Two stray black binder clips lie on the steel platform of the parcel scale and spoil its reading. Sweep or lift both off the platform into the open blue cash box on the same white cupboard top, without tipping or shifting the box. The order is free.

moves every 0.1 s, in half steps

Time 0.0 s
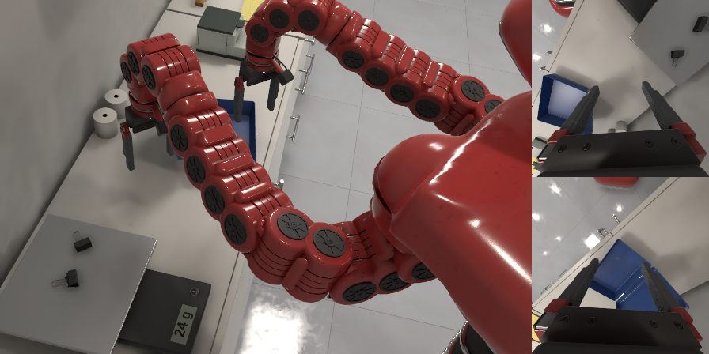C547 R523726504500600500417500444080e569661488 L469726462500600500417500444080e497664422

R504498499 L504498499
L495504491
L480512475
L461528455
L447542441500500500472
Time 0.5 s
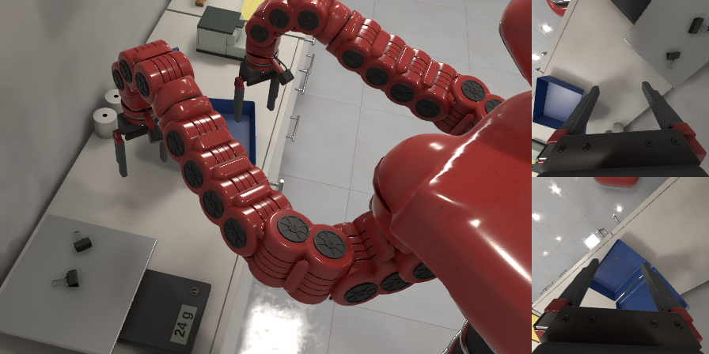C547 R523726505500600500417500444080e569660488 L465729458500600500417500444073e496665420

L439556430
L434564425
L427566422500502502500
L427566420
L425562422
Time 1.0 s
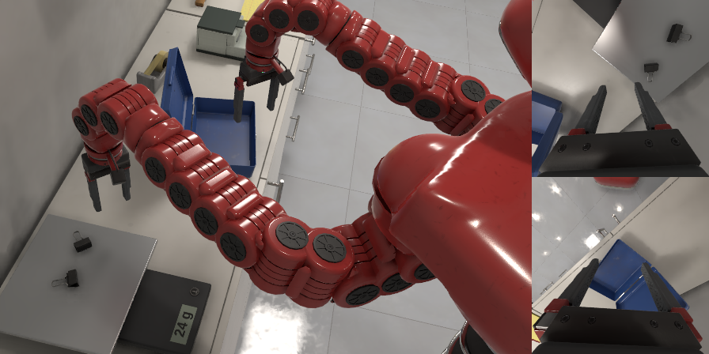C547 R523726505500600500417500444080e569661488 L450743443501600500417501445052e488670412

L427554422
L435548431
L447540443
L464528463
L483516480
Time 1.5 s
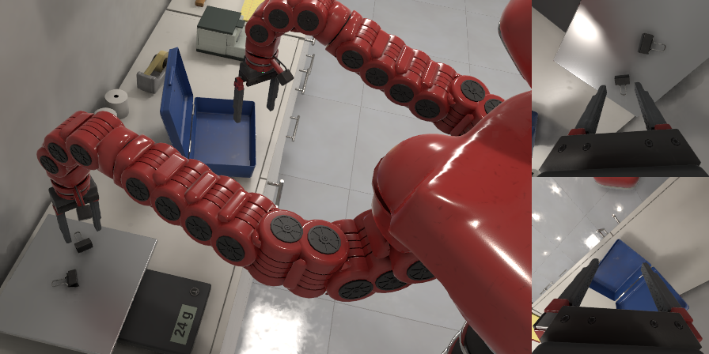C547 R522726505500600500417500444080e569661488 L437753431501600500417501445052e480675407

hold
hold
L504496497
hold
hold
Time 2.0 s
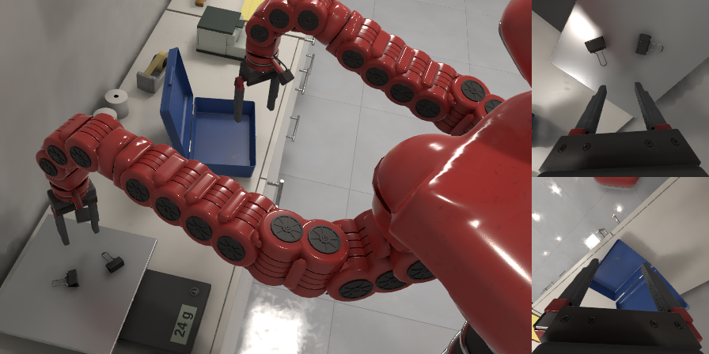C547 R523726505500600500417500444080e569661488 L437753431500600500416500445052e480675407

hold
L528496486495494495500
L556496471488488488500e511498492
L582492453481480481500e516494487
L593488447478474475500
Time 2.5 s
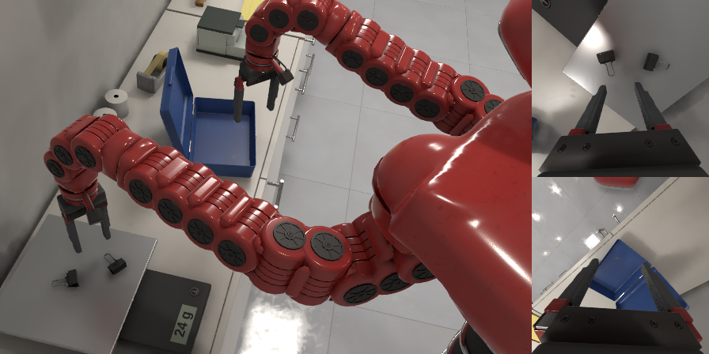C547 R523726505500600500417500444080e569660488 L445754426507600493421502439052e482674405

L591490448478472475500
L580494455480476477500
L552496472485484484500
L528496488493492491500
hold
